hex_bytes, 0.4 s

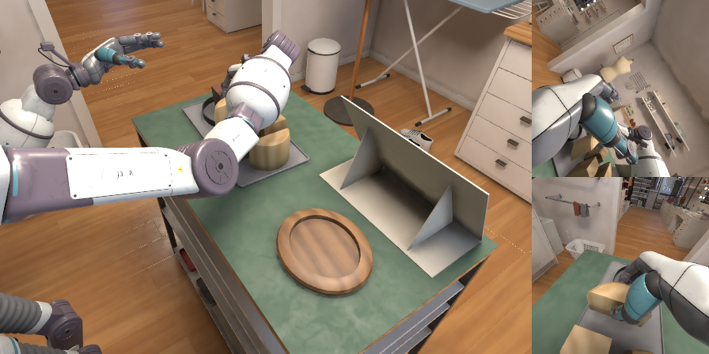R -108 647 1001, -32 93 -19, -50 1 87, 44, tips 21 26 153, 30 89 154, 6 90 154. L -313 439 934, 99 -10 -9, -9 1 -100, 119, tips 21 13 152, 30 -130 154, 6 -130 154. Base. Camera 779, 0 70 72, 100 0 0

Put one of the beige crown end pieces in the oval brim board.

7255D0498800800800C1A800800800800800800800800800800800800800800800000800800800800800800800800800800800800
